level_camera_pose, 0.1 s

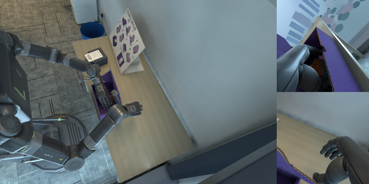R 85 910 424, -7 94 33, 93 -5 35, 49, tips 15 15 125, 21 79 126, 4 79 125, -13 80 122, -28 82 109. L -86 1057 531, 27 96 -12, -31 20 93, 96, tips 14 14 122, 21 -105 124, 3 -105 125, -13 -106 122, -28 -104 103. Base. Camera 1862, 12 86 50, 99 -14 0
R521728356493594533593495535049t500500500i500500500m500500500r500500500l500500500 L479764383527596488469520593096t500500500i500500500m500500500r500500500l500500500 B500500500

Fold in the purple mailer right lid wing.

R515728355496592540593489535050t500499500i500499500 L478768383527595484470524593088t502492503r500501500
